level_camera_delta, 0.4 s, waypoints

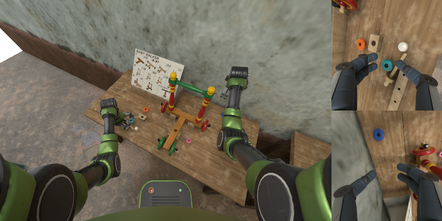R 397 700 579, -4 100 1, -58 -2 -82, 42, tips 0 -30 145, 12 29 147, -12 29 147. L -256 857 457, 39 86 34, -30 46 -84, 36, tips 0 27 145, 12 -26 146, -12 -26 146. Base. Head 0 57. Camera 956, 0 84 54, 100 0 0

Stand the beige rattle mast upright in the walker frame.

R500500500500500500499t500501500i500501499m500500500 L504534494476531541501t500500500i500500500m500500500 B500500500
